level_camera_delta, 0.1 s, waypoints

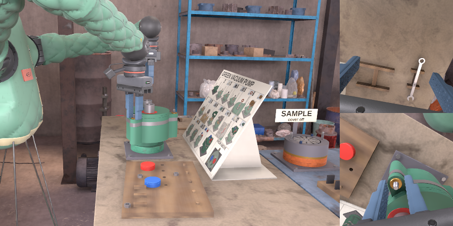R -102 246 1056, 0 100 0, -76 0 65, 27. L -80 182 1444, 0 100 0, -17 0 99, 110. Camera 389, 1 22 98, 100 -3 0

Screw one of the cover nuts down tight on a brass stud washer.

R501499499499500501500 L500500500500500501500
